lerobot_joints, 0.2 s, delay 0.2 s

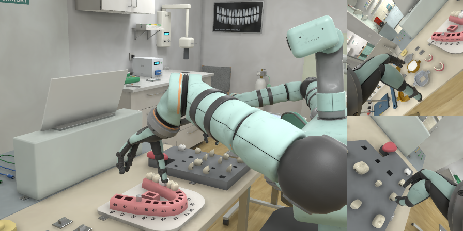R joints 80 93 -81 101 91 -49 49, 551 -407 100, 0 0 -100, 100 1 0, 19, tips 13 17 104, 13 61 105, 6 36 63. L joints 99 131 -68 137 124 -78 56, 348 370 267, 0 0 -100, -100 0 0, 81, tips 13 10 103, 18 -89 104, 3 -90 105. Torso joints 219. Base. Camera -63 947 556, 50 -84 -23, -86 -52 2
{"right_j1.pos": 80.3, "right_j2.pos": 92.9, "right_j3.pos": -81.3, "right_j4.pos": 100.9, "right_j5.pos": 91.2, "right_j6.pos": -48.9, "right_j7.pos": 48.5, "right_grip.pos": 23, "right_thumb_x.pos": 12.9, "right_thumb_y.pos": 17.5, "right_thumb_z.pos": 104.0, "right_index_x.pos": 12.7, "right_index_y.pos": 61.4, "right_index_z.pos": 105.1, "right_middle_x.pos": 5.5, "right_middle_y.pos": 36.4, "right_middle_z.pos": 62.6, "left_j1.pos": 99.5, "left_j2.pos": 130.9, "left_j3.pos": -67.9, "left_j4.pos": 137.3, "left_j5.pos": 123.7, "left_j6.pos": -77.5, "left_j7.pos": 56.5, "left_grip.pos": 100, "left_thumb_x.pos": 12.7, "left_thumb_y.pos": 10.3, "left_thumb_z.pos": 103.3, "left_index_x.pos": 17.8, "left_index_y.pos": -89.0, "left_index_z.pos": 104.3, "left_middle_x.pos": 3.4, "left_middle_y.pos": -89.5, "left_middle_z.pos": 105.2, "t1.pos": 218.7, "forward.pos": 0.0, "left.pos": 0.0, "turn_left.pos": 0.0}

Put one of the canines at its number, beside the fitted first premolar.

{"right_j1.pos": 78.5, "right_j2.pos": 92.1, "right_j3.pos": -81.8, "right_j4.pos": 99.9, "right_j5.pos": 88.0, "right_j6.pos": -47.0, "right_j7.pos": 50.8, "right_grip.pos": 24, "right_thumb_x.pos": 13.1, "right_thumb_y.pos": 18.0, "right_thumb_z.pos": 104.0, "right_index_x.pos": 12.6, "right_index_y.pos": 60.7, "right_index_z.pos": 105.0, "right_middle_x.pos": 5.5, "right_middle_y.pos": 36.5, "right_middle_z.pos": 62.3, "left_j1.pos": 99.5, "left_j2.pos": 130.9, "left_j3.pos": -67.9, "left_j4.pos": 137.3, "left_j5.pos": 123.7, "left_j6.pos": -77.6, "left_j7.pos": 56.5, "left_grip.pos": 100, "left_thumb_x.pos": 12.7, "left_thumb_y.pos": 10.3, "left_thumb_z.pos": 103.3, "left_index_x.pos": 17.8, "left_index_y.pos": -89.0, "left_index_z.pos": 104.3, "left_middle_x.pos": 3.4, "left_middle_y.pos": -89.5, "left_middle_z.pos": 105.2, "t1.pos": 218.7, "forward.pos": 0.0, "left.pos": 0.0, "turn_left.pos": 0.0}
